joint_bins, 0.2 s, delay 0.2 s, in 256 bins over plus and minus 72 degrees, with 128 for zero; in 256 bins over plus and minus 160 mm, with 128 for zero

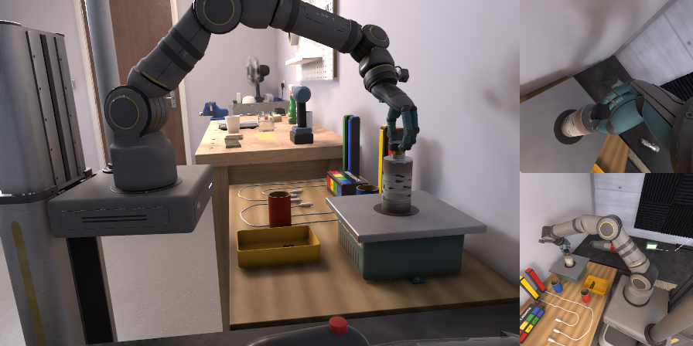R joints 10 38 22 75 -53 73 102, 579 -61 239, 0 1 -100, 23 -97 -1, 31, tips 13 18 104, 17 60 105, 3 61 105. Torso joints 559. Base. Camera 334 -767 365, -4 97 -24, 100 2 -5

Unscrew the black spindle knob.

149 123 142 139 136 101 84 48 128 129 128 128 127 128 128 127 128 128 128 128 128
